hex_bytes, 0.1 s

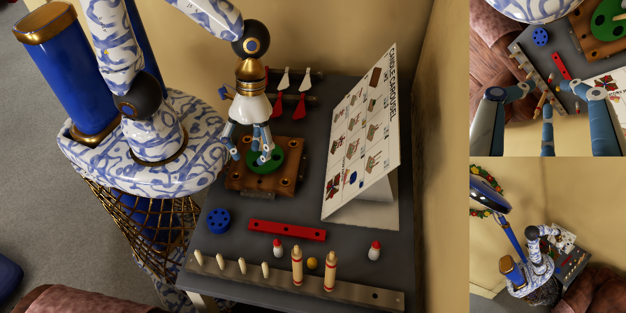R -59 651 566, -11 95 -28, 97 17 18, 46, tips 0 -31 146, 27 16 147, -27 16 147. Base. Camera 1694, -11 75 65, 99 14 0

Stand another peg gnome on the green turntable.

71085888E85182090BAC9800800800800800800800800800800800800
